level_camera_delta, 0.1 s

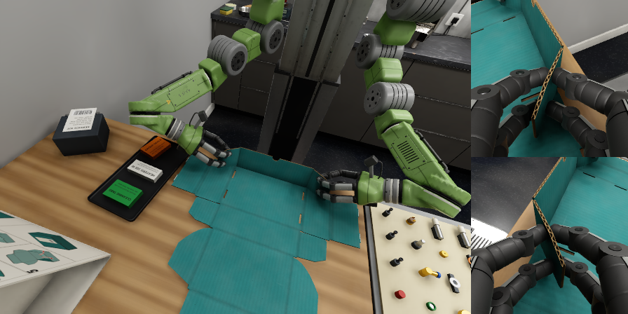R 10 495 463, 86 50 -8, 4 -23 -97, 0, tips 18 -8 145, 18 6 145, -18 11 148, -18 -2 144. L 293 496 377, -75 49 44, 59 22 77, 0, tips 18 8 145, 18 -6 145, -18 -11 148, -18 3 146. Base. Camera 1427, 6 73 68, 100 -9 0

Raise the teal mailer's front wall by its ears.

R506500500500498503500t501515494i500481491m500476487r500513494 L495500503498502497500t500487495i500518492m500525487r500481489 B500500500
